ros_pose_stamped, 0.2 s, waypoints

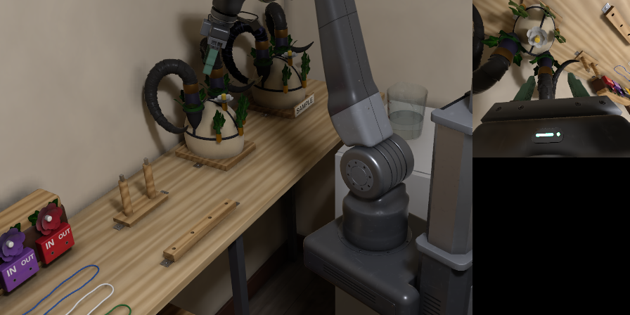R 621 19 1164, 24 30 -92, -79 62 0, 66. Base. Camera -695 945 1796, 69 -52 -50, -64 -77 -8
pose: {position: {x: 0.6213, y: 0.0189, z: 1.1645}, orientation: {x: -0.430, y: 0.882, z: 0.083, w: 0.176}}
gripper: {position: 0.0661}
base: {forward: 0.0000, left: 0.0000, turn_left: 0.000}

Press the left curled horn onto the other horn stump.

pose: {position: {x: 0.5817, y: 0.0046, z: 1.1809}, orientation: {x: -0.430, y: 0.882, z: 0.084, w: 0.174}}
base: {forward: 0.0000, left: 0.0001, turn_left: 0.000}
